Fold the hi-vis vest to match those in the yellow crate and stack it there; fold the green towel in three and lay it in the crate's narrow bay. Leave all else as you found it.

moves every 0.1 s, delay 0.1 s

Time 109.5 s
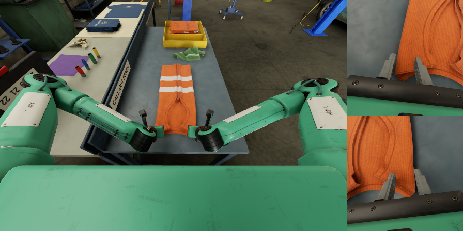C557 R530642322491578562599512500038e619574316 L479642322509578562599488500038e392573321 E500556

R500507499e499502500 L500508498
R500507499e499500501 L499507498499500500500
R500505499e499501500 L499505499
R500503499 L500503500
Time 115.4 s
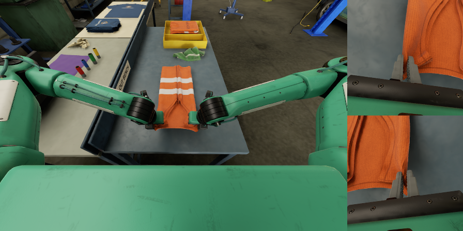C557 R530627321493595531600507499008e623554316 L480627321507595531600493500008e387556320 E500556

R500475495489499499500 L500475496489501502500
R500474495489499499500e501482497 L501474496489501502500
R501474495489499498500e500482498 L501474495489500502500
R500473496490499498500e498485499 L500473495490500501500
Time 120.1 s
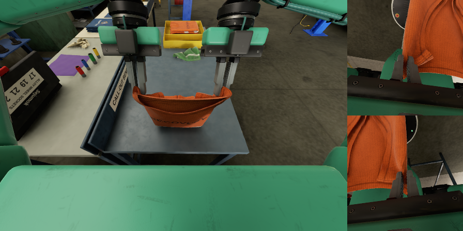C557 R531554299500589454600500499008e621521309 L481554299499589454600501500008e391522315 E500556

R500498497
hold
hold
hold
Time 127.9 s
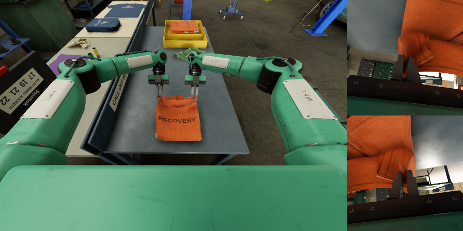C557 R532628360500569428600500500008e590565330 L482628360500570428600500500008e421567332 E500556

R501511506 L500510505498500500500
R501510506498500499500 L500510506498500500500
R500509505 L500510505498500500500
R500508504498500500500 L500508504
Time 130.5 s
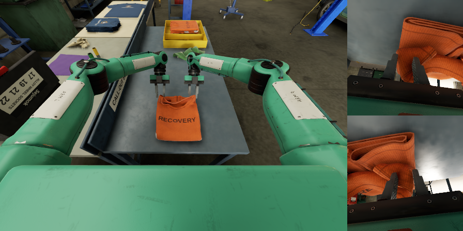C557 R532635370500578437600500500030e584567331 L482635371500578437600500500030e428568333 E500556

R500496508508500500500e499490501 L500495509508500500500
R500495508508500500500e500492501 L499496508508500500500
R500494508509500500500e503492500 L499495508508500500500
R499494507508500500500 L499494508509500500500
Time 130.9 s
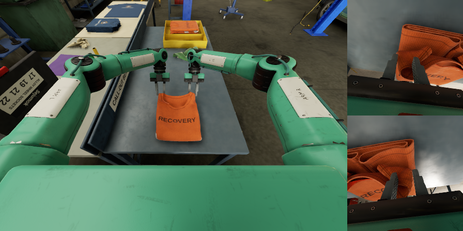C557 R532634375500585447600500500030e586563331 L482634375500585447600500500030e426565333 E500556

R500492508508500500500 L500492507509500500500
R500493507508500500500 L500493507508500500500
R500493507508501500500 L500493507507500500500
R500493506507500500500 L500493506507500500500
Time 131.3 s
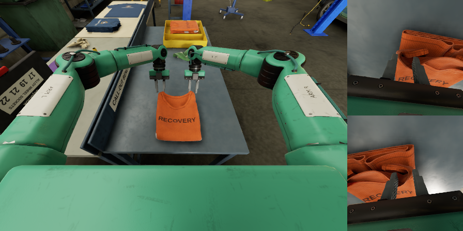C557 R532632378500590457600500500030e589559331 L482632379500591458600500500030e423561333 E500556

R500494504505500500500 L500494504505500500500
R500495502504500500500 L500495502504500500500
R500497501
hold
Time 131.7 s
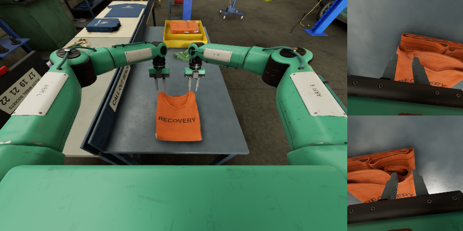C557 R532630381500594465600500500030e591557330 L482630381500594465600500500030e421559332 E500556

L499499499
hold
hold
hold
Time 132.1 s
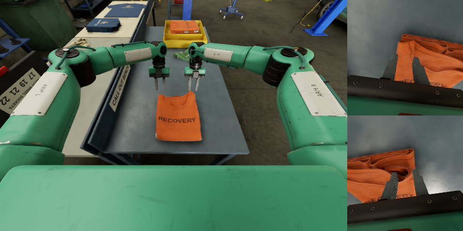C557 R532630381500594465600500500030e591557330 L482629381500594465600500500030e421558332 E500556

hold
L499499498
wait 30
R500496501503501500510 L500496502503502499510
R500493505505503499500 L500493506505503499500
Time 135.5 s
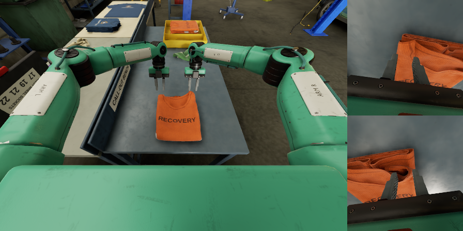C557 R532630381500594465600500500030e591557330 L481629381500594465600500500030e420558332 E500556

R500489509508504499500 L500490509508504499500
R500488510511505499516 L500489510511505499516e498488500
R500487507512507499500 L500488507512507499500
R500487503511510499500 L500487503511510499500
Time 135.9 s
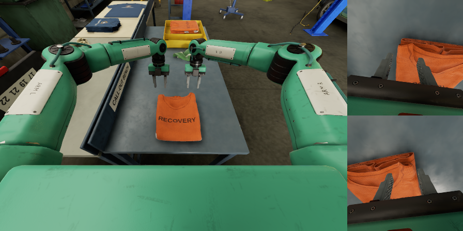C557 R532626384500597476600499495056e593553329 L482626385500597476600499494056e418555332 E500556

R500487498510512500500 L500487498510512499500
R500488495509513500500 L501488495509513500500
R500488492508514500500 L501489492508514501500
R500489490508514501500 L500489491508514501500
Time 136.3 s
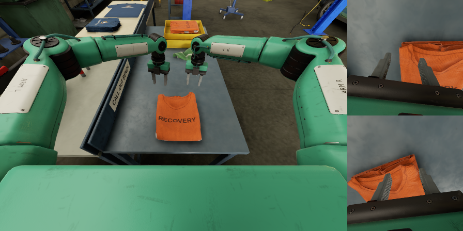C557 R532621385498600491598500478056e600548327 L482621385498600491597500478056e413549330 E500556

R500489489508514501500e513487493 L500489489508514500500
R500490487508514501500 L500490487508513500500
R500490486508514500500 L500490486508514501500
R500491485508514500500 L500491485508514501500e489490495
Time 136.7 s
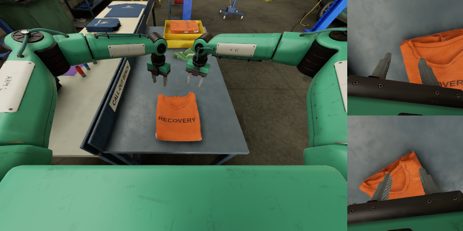C557 R532617381496600504591505459056e607542323 L482617381497600504591505459056e408545328 E500556

R500492485508514501500 L501492485508514500500e490490495
R500493484508514501500 L501493484508514500500
R500495484508514500500 L501495484508514501500
R500496484508514500500 L500496484508513501500
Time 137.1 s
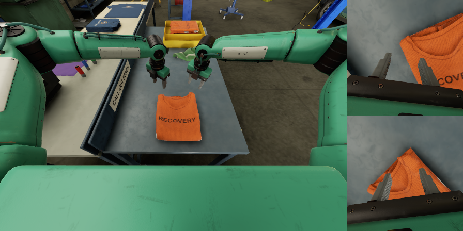C557 R532614375497599516581512442056e612537320 L483614375498599516580511442056e402541326 E500556

R500497484508513502500 L500498484508513502500
R500498484508512504500 L500499485508513504500
R500499483509512506500 L501499484509513506500
R500500483509512507500 L502500483509512506500
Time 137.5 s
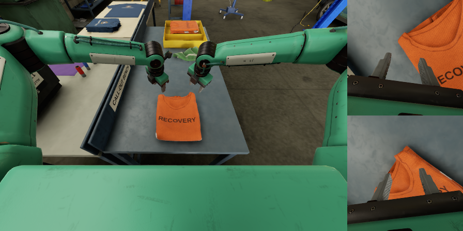C557 R532613368499596529568522430056e615535318 L483613369499596529567522429056e398538324 E500556

R500501482508512507500 L501500482509511507500
R500501482508512507500 L501501482508511507500
R500502481508512506500 L501501481508512507500e504491500
R500503480508512506500 L500502480508512507500
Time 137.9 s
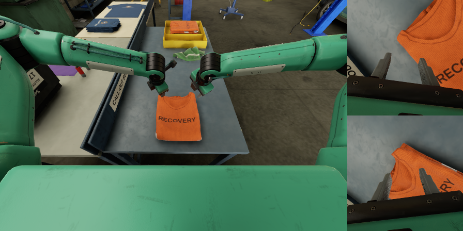C557 R532613361495591541552538423056e620536315 L483614362496591541551537423056e398536323 E500556

R500504479509512507500 L500503479509512507500
R500504478509512507500e503510500 L501504479509512507500
R499504477508512507500e500510502 L501504478508512507500
R499505477508512506500 L501504478508511507500
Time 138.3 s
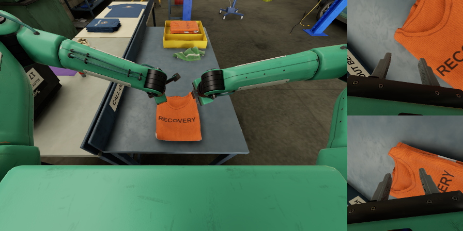C557 R532615353495584553533552421056e622540314 L483615353496584553533552421056e400533324 E500556

R500507477508512506500 L501506477509511507500
R500507477509512507500 L501507476509512507500
R499507477508511507500 L501508477508511506500
R499506479507510505500 L500507480507509505500
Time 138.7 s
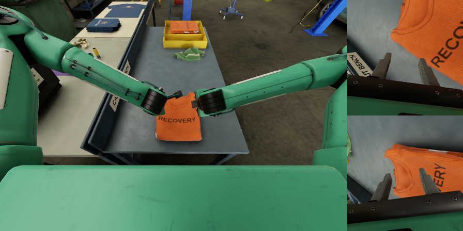C557 R532618344497577564514564424056e621547316 L484618344498577564513564424056e405533326 E500556

R499506483506508504500 L500506483505507505500
R499504488504506503500 L500504488504505504500
R500502493 L501502493502503502500
hold
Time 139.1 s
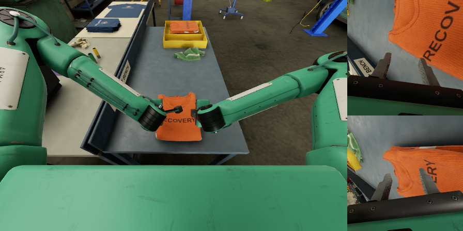C557 R532620337500571570501570429056e617554319 L484620337500571571501571429056e410535328 E500556

hold
L499499499
hold
hold
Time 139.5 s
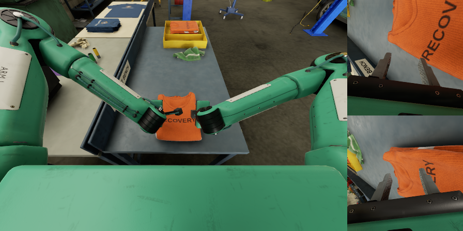C557 R532620336500571571500571429056e617555319 L484621336500571571500571429056e410535328 E500556

B496500500
B484500500
R500499498 B467500500
R500497495501500500500 B454500500
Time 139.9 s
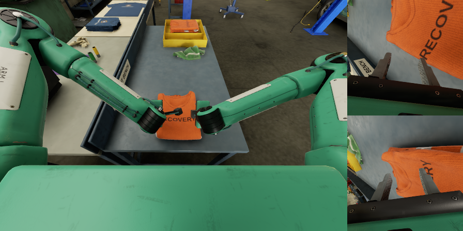C557 R532621335500571570500570429056e617554319 L484621335500571570500570429056e410535327 E500556

B449500500
B453500500
B463500500
B480500500
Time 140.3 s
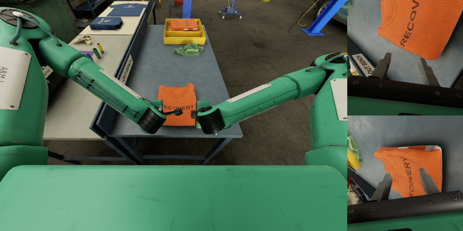C556 R532620337500570571500571430056e617555323 L484620337501570571500571430056e410535332 E500556

hold
hold
hold
hold
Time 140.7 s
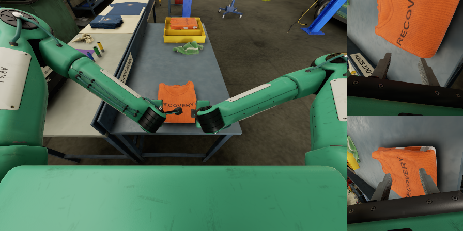C557 R532621337500571570500570429056e617555318 L484621337500571570500570429056e410535327 E500556

hold
hold
hold
hold
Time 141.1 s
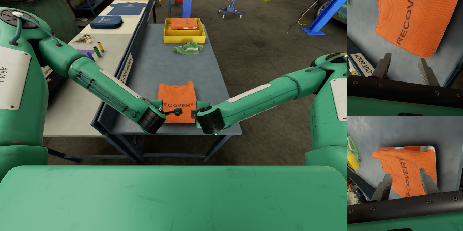C557 R532620336500571571500571429056e617555320 L484620337501571571500571429056e410535328 E500556

hold
hold
R500501497501500500496 L500501497501500500496
R500504495502500500500 L500504495502500500500
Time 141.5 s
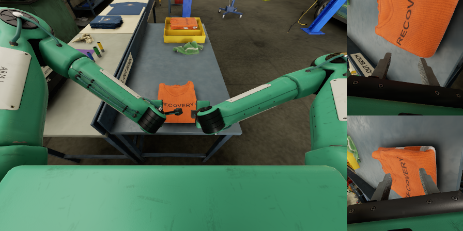C557 R532621336500571571500571429055e617555319 L484621336500571571500571429056e410535328 E500556

R499508493502500500500 L500507493503500500500
R499510492503500500500 L500509492503500500500
R499511491504500500500 L500512491504500500500
R499512491505500500500 L500513491504500500500
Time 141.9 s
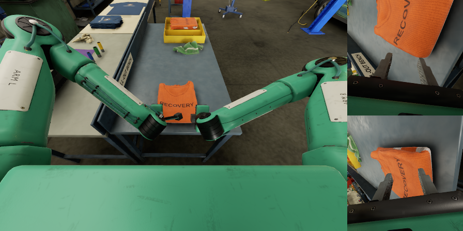C557 R532624334500568573500573432052e616558320 L484624334500568573500573432052e413539329 E500556

R499513493505500500500 L500514492504500500500
R499514494504500500500e486503507 L500514494505500500500
R499515496504500500500e472478516 L500514496505500500500
R498515498504500500500e456463521 L500514497504500500500
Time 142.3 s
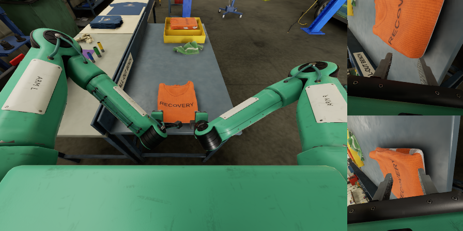C557 R531630331500563578500578437052e611563322 L484630331500563578500578437052e418547332 E500556

R499515499503500500500e451461519 L499516499503500500500
R499515500503501500500e452470516 L500517499503500500500
R500515501502501499500e454480511 L500515500503500500500
R500514502502500499500e460485508 L501514501503500500500
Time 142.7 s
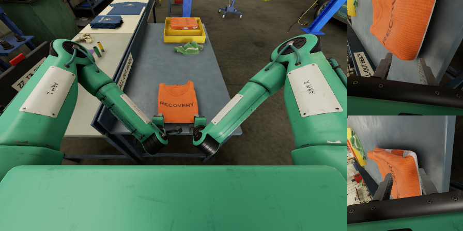C557 R531637331500559581499581441052e592550330 L485637331500559581500581441052e422554333 E500556

R500512505e472490504 L500511504
R500509508501500500500e485494502 L500508507
R500505510e496496500 L500505511
R500502510e502496499 L500502511
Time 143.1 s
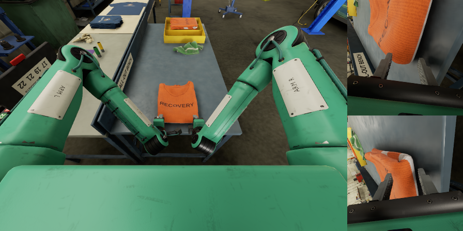C557 R531642334500557582500582443052e580545333 L485642334500557582500582443052e424558333 E500556

R500500509 L500500510
R500499507 L500499506e492503498
L500499503e491503499
hold
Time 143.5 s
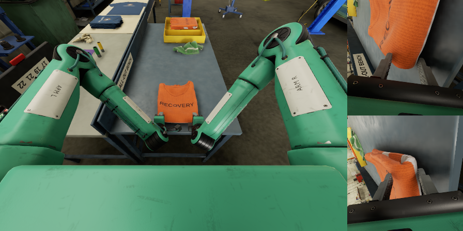C557 R531642338500557582500582443052e580543332 L485642338500558582500582442052e421557333 E500556

hold
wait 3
R500500500
L501500499
hold
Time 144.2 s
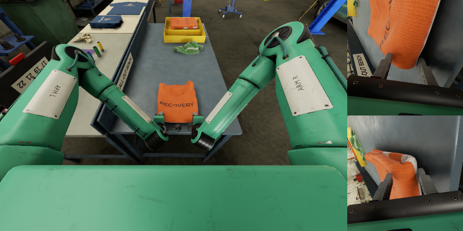C557 R531642338500557582500582443052e580543332 L485642338500557582500582443052e421557333 E500556

hold
hold
hold
R500500498500501500492 L500500498500500500493
R500501498500501500490 L500502498500500500490
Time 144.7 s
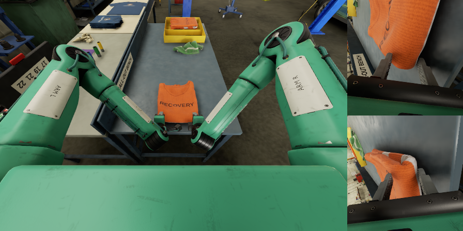C557 R531642338500557582500582443052e580543332 L485642338500557582500582443051e421557333 E500556

R500502497500500500495 L500503497500500500494
R499502497 L500502497
hold
hold
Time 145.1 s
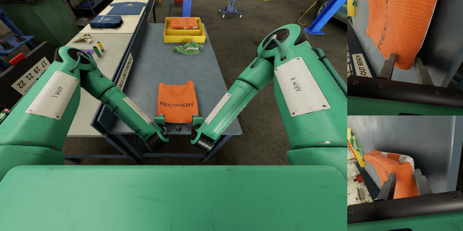C557 R531643337501557582500582443039e580544332 L485643337500558582500582442039e421558333 E500556

R500500499500500500493 L500499499500500500494
hold
R500499499500500500494 L500500499500500500494
R500499499
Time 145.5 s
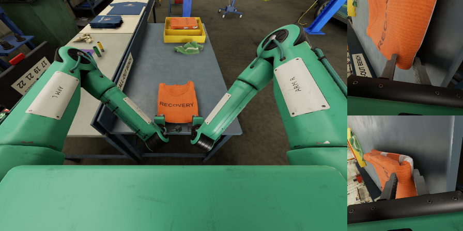C557 R531643337501557582500582443027e580545332 L485643337500558582500582442028e421558333 E500556

R500499499500500500493 L499499499500500500493
hold
L500499499
R500499499500500500493 L500500499501500500493
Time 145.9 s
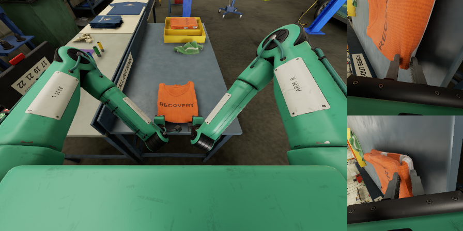C557 R531643337501557582500582443022e580545332 L485643337500558582500582442022e421558333 E500556

hold
hold
L500499499
R500500499500500500491 L500499499500500500491
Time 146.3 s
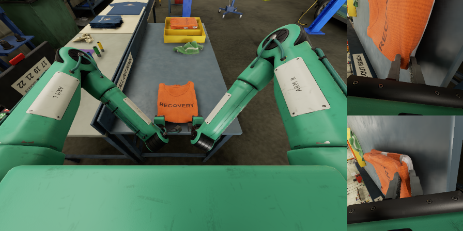C557 R531643337501557582500582443018e580545332 L485643337500557582500582443018e421559333 E500556

R500500499500500500491 L500499499500500500491
R500499499500500500492 L500499499500500500492
R500499499500500500492 L500499499500500500492
R500499499500501500492 L500500499500500500493
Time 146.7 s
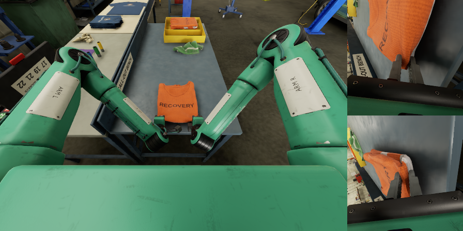C557 R531643337500557582500582443015e580545332 L485643337500557582500582443014e421559333 E500556

hold
R500500499500500500500
hold
hold
hold
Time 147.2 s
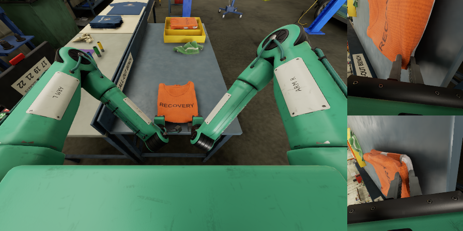C557 R531643337501558582500582442015e580545332 L485643337500557582500582443014e421559333 E500556

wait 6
R501495499499500500500 L499494500498500500500
R501489500497499500500 L499489501496500500500
R501483502495499500500e521482493 L500482502494500500500
R501478503493500500500e534482490 L500478502493500501500
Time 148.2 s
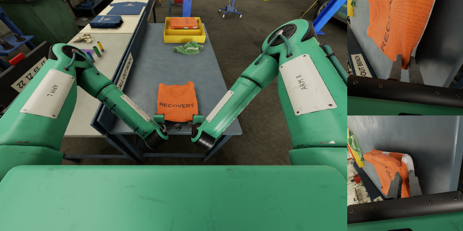C557 R531641338500560580501580440015e582542332 L485641337501560580500580440014e420556332 E500556

R501474504493500501500e542485487 L500473504492500501500
R500471504493500501500e545491484 L500472505492500500500
R500471505493500500500e539490484 L500471506493499500500
R500470507494500500500 L499471506494499500500
